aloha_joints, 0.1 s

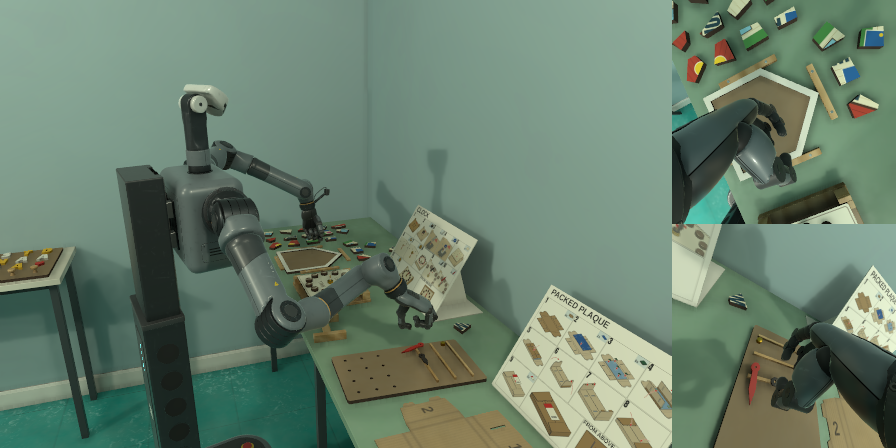R joints -4 55 -17 117 15 -73 68, 510 -391 91, 1 0 -100, 84 -54 1, 14, tips 17 25 108, 26 67 108, 6 44 75, -13 41 66. L joints 71 77 -94 90 102 -53 111, 601 355 108, 8 -70 -71, -8 -71 70, 14, tips 17 -25 107, 26 -68 109, 6 -44 74, -13 -40 67. Torso joints 706. Base. Camera -291 -1381 830, 46 83 -32, 87 -49 -2
[1.248, 1.347, -1.639, 1.564, 1.788, -0.922, 1.940, 0.15, 0.017, -0.025, 0.107, 0.026, -0.068, 0.109, 0.006, -0.044, 0.074, -0.013, -0.040, 0.067, -0.078, 0.952, -0.291, 2.039, 0.259, -1.273, 1.188, 0.15, 0.017, 0.025, 0.108, 0.026, 0.067, 0.108, 0.006, 0.044, 0.075, -0.013, 0.041, 0.066, 0.706, 0.000, 0.000, 0.000]

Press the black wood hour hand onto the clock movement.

[1.248, 1.346, -1.639, 1.563, 1.789, -0.923, 1.939, 0.15, 0.017, -0.025, 0.107, 0.026, -0.067, 0.109, 0.006, -0.044, 0.074, -0.013, -0.040, 0.067, -0.108, 0.933, -0.271, 1.947, 0.232, -1.214, 1.215, 0.15, 0.017, 0.025, 0.108, 0.026, 0.066, 0.108, 0.006, 0.044, 0.075, -0.013, 0.041, 0.067, 0.705, 0.000, 0.000, 0.000]
